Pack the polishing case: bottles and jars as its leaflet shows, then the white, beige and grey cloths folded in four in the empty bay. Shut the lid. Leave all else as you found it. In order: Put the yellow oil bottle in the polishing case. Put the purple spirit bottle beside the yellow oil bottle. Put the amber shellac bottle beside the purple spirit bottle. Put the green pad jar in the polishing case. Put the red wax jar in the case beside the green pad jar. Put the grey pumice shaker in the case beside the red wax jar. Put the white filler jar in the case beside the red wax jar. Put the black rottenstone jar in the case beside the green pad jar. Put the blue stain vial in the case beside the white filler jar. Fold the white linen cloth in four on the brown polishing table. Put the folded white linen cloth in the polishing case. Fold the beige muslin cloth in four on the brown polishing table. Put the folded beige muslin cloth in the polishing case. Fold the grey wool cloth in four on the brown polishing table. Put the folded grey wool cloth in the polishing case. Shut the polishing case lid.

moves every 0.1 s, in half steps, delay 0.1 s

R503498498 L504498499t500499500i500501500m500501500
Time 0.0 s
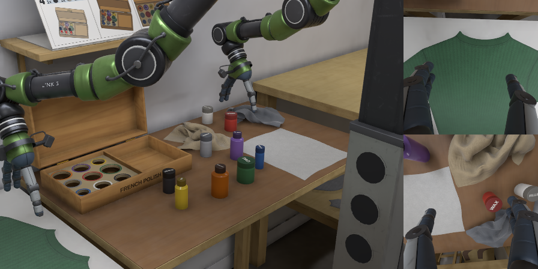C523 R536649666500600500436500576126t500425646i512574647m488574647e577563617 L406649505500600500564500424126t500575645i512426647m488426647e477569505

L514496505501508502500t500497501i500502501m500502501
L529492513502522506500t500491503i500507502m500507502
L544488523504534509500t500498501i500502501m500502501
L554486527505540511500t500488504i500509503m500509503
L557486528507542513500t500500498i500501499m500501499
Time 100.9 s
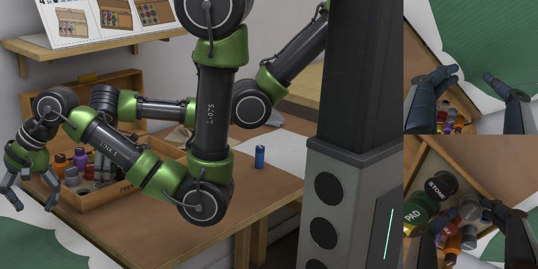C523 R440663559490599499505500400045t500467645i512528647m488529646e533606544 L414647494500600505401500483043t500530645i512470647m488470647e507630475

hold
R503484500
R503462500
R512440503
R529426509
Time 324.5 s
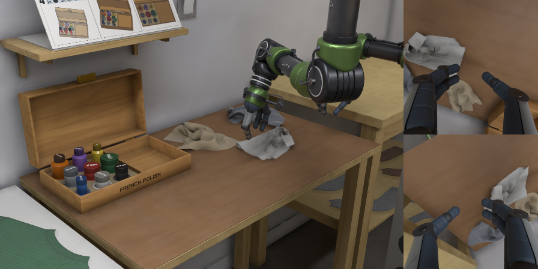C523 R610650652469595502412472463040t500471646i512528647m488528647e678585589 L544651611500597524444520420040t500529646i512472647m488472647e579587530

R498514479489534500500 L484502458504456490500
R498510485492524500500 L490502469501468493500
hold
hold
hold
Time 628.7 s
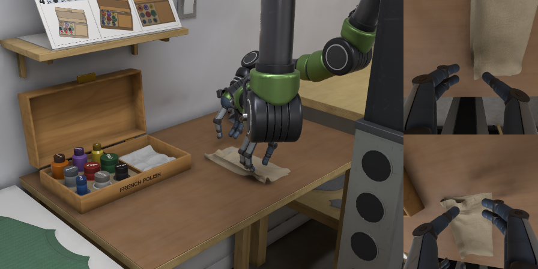C523 R525665636484598487576521562040t500470646i512528647m488528647e602588592 L544664582495600503580502560041t500530645i512472647m488471647e539592485

R516494504510486504500i500501500m500501500 L487496496506514505500t500501500i500499500m500499500
R531490508520470508500t500499500 L474494492510530510500
R546488513529458510500 L463492490515544514500t500501500
R551488513531450510500i500501500m500502500 L459490489515552517500t500501500i500498500m500498500
R553486514536446509500m500501500 L456490489515556519500
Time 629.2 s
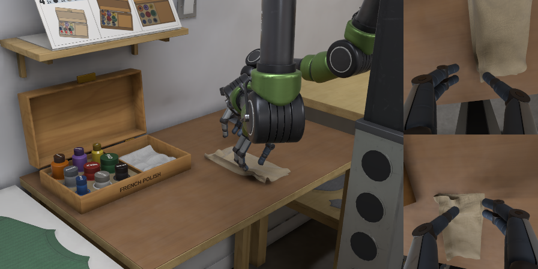C523 R530663638481598495564516575042t500470646i512529647m488529647e605589590 L540663581491599510589503546043t500531645i512471647m488471647e540592483

R556486514536444506500t500499500i500502500m500502500 L454490490515558522500t500501500
R556486514538440503500i500501500m500501500 L454490490513560524500t500501500
R557486512538438500500t500498500i500502500m500501500 L454492490511562527500t500501500i500499500m500499500
R556486511538434497500i500501500m500501500 L454492490508566527500t500501500
R556486511537432493500i500501500 L456492491505568530500t500502500i500499500m500499500
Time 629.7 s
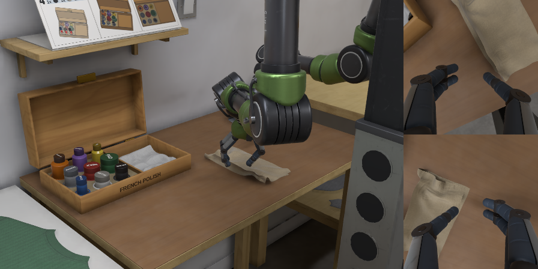C523 R542661641476596512526494596045t500468646i512530647m488530647e611591584 L530661579483595525598517506046t500532645i512469647m488469647e542592481

R553488508534430490500i500501500m500501500 L460492493501570528500i500499500m500499500
R548490507531428488500t500499500m500501500 L464492494498570528500i500499500m500499500
R544492503528426485500i500501500m500501500 L469494495494572527500i500499500m500499500
R542494499525422482500t500499500i500502500m500502500 L473494497489574526500t500501500i500498500m500498500
R541494497523420481500 L476494497487578526500m500499500
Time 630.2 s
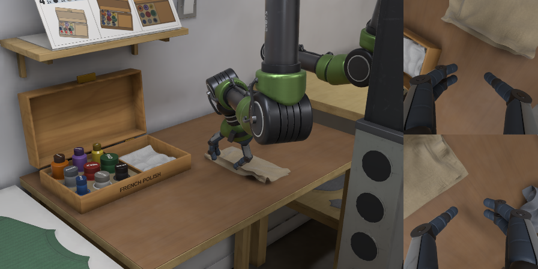C523 R552659643473594521474472592047t500467646i512532647m488531647e614592580 L522660578480591535583535457048t500533645i512468647m488468647e542592483

R541494497519418480500t500498500 L477494495487580526500t500501500m500499500
R541496494518416478500 L480494495487582526500t500501500m500499500
R541494494518414478500i500501500m500501500 L480496495487582526500t500501500i500499500
R539496493518414478500 L483496495485584527500t500501500m500499500
R536496490518412478500t500499500i500502500m500502500 L484496496485584527500t500501500i500499500m500498500
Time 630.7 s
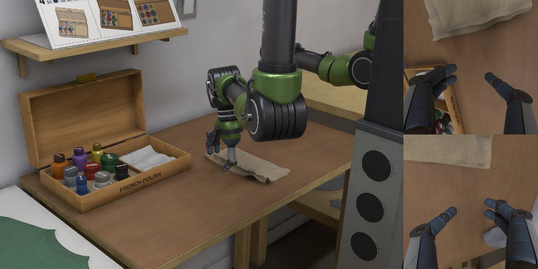C523 R560658643474595519423468555051t500465646i512533647m488533647e616593576 L517659578484591538538541417051t500535645i512466647m488467647e541593488

R532496489515410478500i500501500 L486496498485586527500t500501500i500499500
R529496489514410480500t500499500i500501500 L487498499487586529500t500502500i500499500
R525498488514410480500t500499500i500501500 L489498500487586529500t500501500i500499500
R519498488514414483500 L493498502487582526500
R514498491510438487500 L496498502489558520500
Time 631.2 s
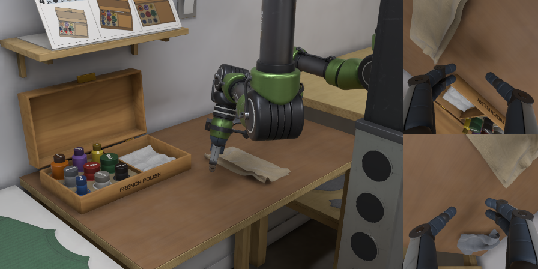C523 R567657641478597513403478493053t500464646i512534647m488534647e621593570 L514659578489592537474533409054t500536645i512465647m488465647e540593489

hold
hold
hold
R500500497500500500500
hold
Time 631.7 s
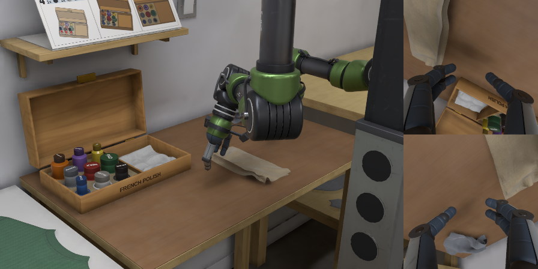C523 R568657640479597512405483472053t500464646i512535647m488534647e623593568 L513659578490593535455527415054t500536645i512465647m488465647e539593488

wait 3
R500498497
hold
hold
R501500493503470494500t500499500i500501500m500501500 L502500504493530507500t500501500i500499500m500499500
R501502484504440490500t500498500m500502500 L502502510488558513500i500498500
R499506477505416486500 L506506517482580519500
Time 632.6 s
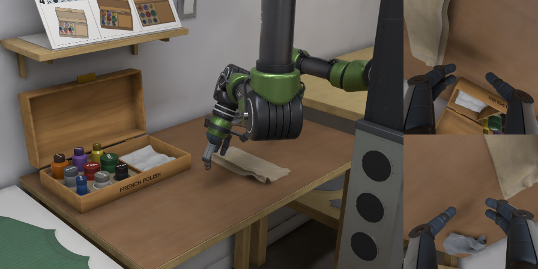C523 R568657640479597511406484469054t500464646i512535647m488535647e624593567 L513659578490593535452527417054t500536645i512465647m488465647e539593488

R495508473505410486500i500502500m500502500 L511508521481586518500t500501500m500498500
R488510472504408487500 L516510526478588515500t500501500
R485512469502410489500t500499500i500502500 L519512529479588511500t500502500i500499500
R479514470501412493500m500501500 L522514532480586509500
R479514467501416493500t500498500m500501500 L524514533483582506500i500498500m500499500
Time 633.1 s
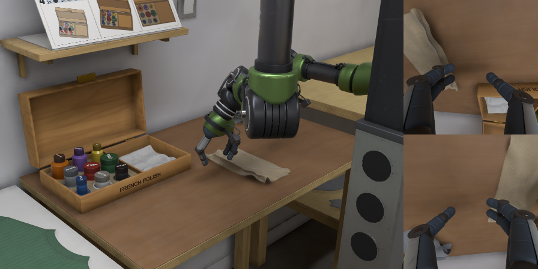C523 R566659635485599502442493419057t500462646i512537647m488537647e629593563 L516661583499597525410510458057t500538645i512464647m488463646e538593492

R478514468503420497500i500501500 L525514532486578506500
R478514468503424500500m500501500 L525512529492576506500i500499500
R476514470503428500500 L525512529495572506500
R475514471504432501500 L526512527496568504500
R474514470504436501500 L526512530497562503500
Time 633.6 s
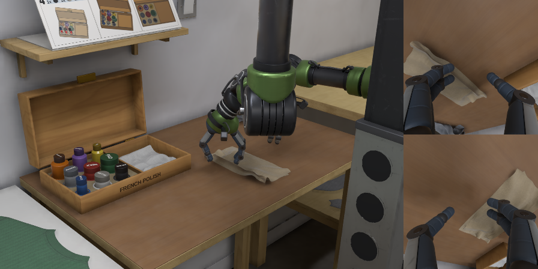C523 R561663628489599495496495400060t500461646i512538647m488537647e633592560 L521664590505599514401503513059t500539645i512462647m488463646e538593495

R474514470503440503500 L529514530500558503500
R472514468503444503500 L529512530500556503500
R471516467503448503500 L531512532501552501500
R471516467503452503500 L529512530501548501500
R471514470503456503500 L531512529501546501500
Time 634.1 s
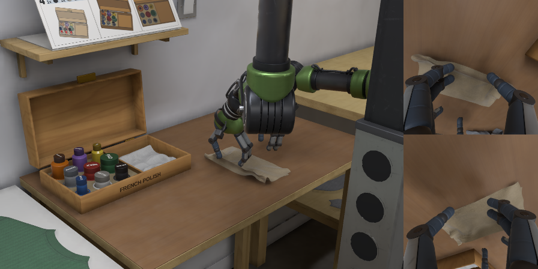C523 R555666622490599493539497408060t500461646i512538647m488538647e635592559 L527667596508599509415502553059t500539645i512462647m488463646e538593497

R471514473502460504500 L528512526501542501500
R472512474502464504500 L526508525503536503500
R482508481502474504500 L517506516503524503500
L512502508
hold
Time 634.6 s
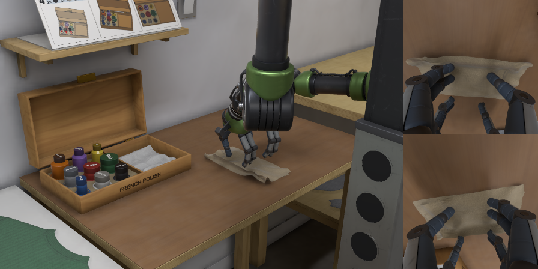C523 R549669617491599492563500422060t500461646i512538647m488538647e635592560 L532669602509599508434500575059t500539645i512462647m488463646e538593501

R500500497500500500500
hold
hold
hold
R497516497499498499500 L499516499497498497500
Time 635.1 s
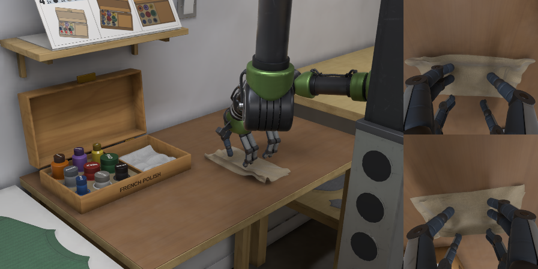C523 R549669616490599492564500424060t500461646i512538647m488538647e635592560 L533669603509599508435500576059t500539645i512462647m488463646e538593501

R494532497497494497500 L497532497496498496500
R494540497 L497540497
R497534500 L500534497499498499500
R500520500 L501520499
L500510497
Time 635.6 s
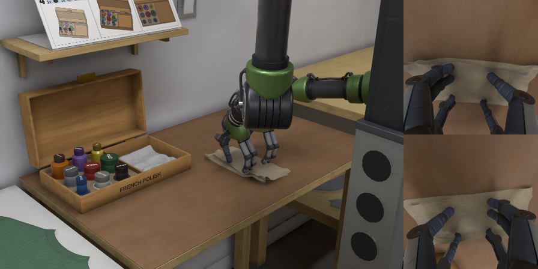C523 R548675616492599490566498425060t500461646i512538647m488538647e632592562 L532675603510599506435502576059t500539645i512462647m488463646e538593504

R501502499t500505499i500496500m500496500 L500504497t500494500i500505500m500504500
R499502501t500513498i500490499m500490499 L497504500t500487498i500510499m500510499
R497502503t500523494i500482497m500482497 L496504502t500477494i500518497m500518497
R496502504500500500500t500528491i500476495m500477495 L496504504t500473491i500524495m500522495
R496502504t500520494 L496502504t500482494
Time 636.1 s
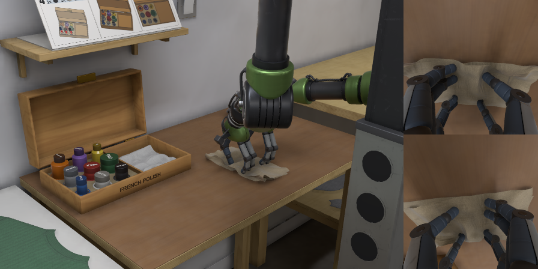C523 R548676616492599490566498425039t500473643i512529645m488528646e631593563 L532676603510599506434503575038t500526643i512470645m488472645e538593504

R496500504t500508498i500490498m500491498 L496500504t500493499i500510499m500508499
R497498503t500496503i500501501m500501501 L496498502t500504503i500499501m500499501
R496498502t500487506i500509504m500509504 L496498502t500512506i500492504m500492504
R496498502t500482506i500514504m500514504 L497498503t500517506i500487504m500487504
R496498504t500488505i500510503m500509503 L497500503t500512505i500490504m500491503
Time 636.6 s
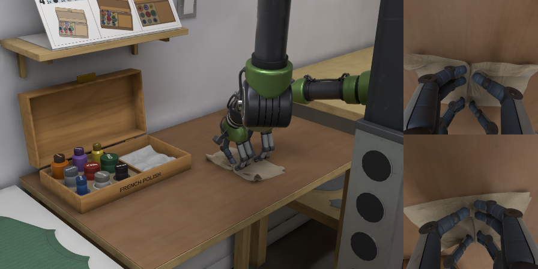C523 R547676618492599490566498425013t500486641i512516643m488516644e630593563 L531676604510599506434502575013t500514641i512484643m488484644e538593505

R497500503t500494502i500508502 L497502503t500506502i500491503
R497500503i500504502 L496502502t500502501i500496502m500500501
R497502503t500506498i500497500m500495499 L496504502t500496499i500501500m500504499
R497502503t500513496i500491498m500489497 L496504502t500490497i500507499m500509498
R497502503t500522491i500482495m500482494 L497502503t500482493i500514496m500515495
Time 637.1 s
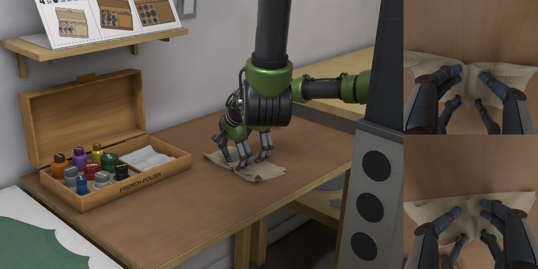C523 R546676619492599490566498425032t500475645i512524646m488524647e629593564 L530676605510599506434502575031t500524645i512477646m488476647e538593506

R496500504t500522491i500481494m500482494 L497502503t500476489i500520493m500520492
R496498504t500519491i500483494m500483494 L496500504t500480491i500518494m500517494
R496496504t500509497i500490497m500490497 Lt500489496i500512497
R497496503t500505500i500493499m500493499 L496498502t500491498i500510498m500509498
R497496503 L496498502t500489496i500511496m500510497
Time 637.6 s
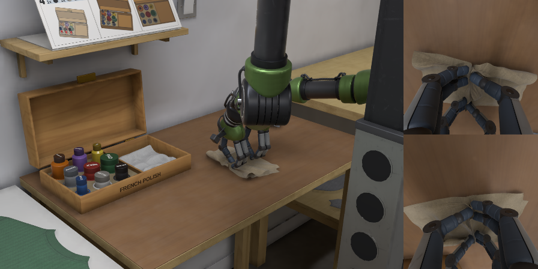C523 R545676620492599490566498425000t500495638i512508642m488508642e628593565 L529676606510599506434502575000t500507639i512490643m488490643e538593507

R497498503t500506499m500493498 L497498503i500512496m500511496
R496498504t500507498i500491497m500491497 L497498503t500487494i500513495m500513495
L497498503t500486493i500515494m500514494
R497498503t500506498i500492497m500492497 L496498502
Rt500505499i500493498 Lt500486493i500514494m500513495
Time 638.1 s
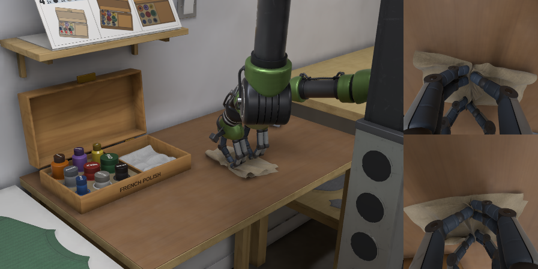C523 R544676621492599490566498425000t500495640i512508644m488508644e627593565 L529676607510599506434502575000t500507641i512490644m488491644e538593508

Rt500503499i500495498m500494498 Lt500487494i500513495m500512495
Rt500501500i500496499m500496499 Lt500488494i500512495m500511495
Rt500506498i500492497m500492497 Lt500482490i500517492m500516492
Rt500507497m500491496 Lt500481489i500518491m500517492
Rt500514492i500485493m500485493 Lt500480489
Rt500519489i500481491m500481491
Rm500481490 Lm500517492
Rm500481490 Li500519491
R501496499t500519488i500481490 L501494499m500518491
R501488499 L501486499
R501480499 L501480499
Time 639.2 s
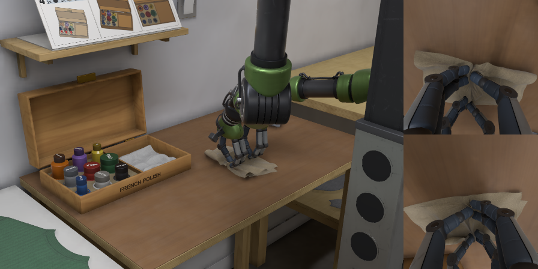C523 R544675621492599490566498425000t500496641i512507645m488507645e627593565 L528676607510599506434502575000t500507641i512490645m488491644e538593508

R501474499t500519489 L500474497
R501472499 L500472497
R501474499 L500474497
R501478499 L499480499
hold
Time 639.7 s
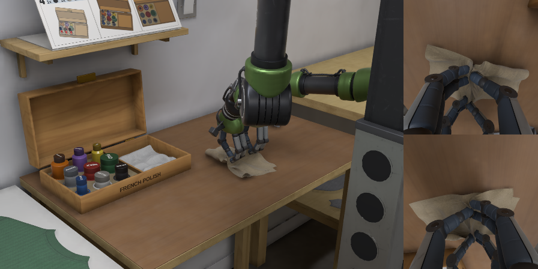C523 R544671621492599490566498425000t500496641i512506645m488507645e628593565 L528671607510599506434502575000t500507641i512490645m488491644e538593507

hold
hold
hold
R500506500 L501506499
R500514500 L501514499
R501520499 L500520497
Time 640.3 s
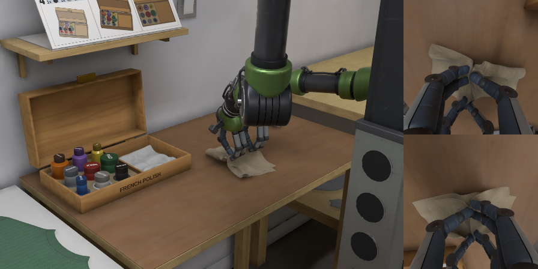C523 R544669621492599490566498425000t500496641i512506645m488507645e628593564 L528670607510599506434502575000t500507641i512490645m488491644e538593507

R501522499 L500522497
R500522497 L500522497
R499520499i500482491 L500520497t500481490i500518492m500517492
R500514500t500513494i500487494m500486494 Lt500483491i500517493m500516493
Rt500500501i500499499m500498499 L500506500i500516492m500515493
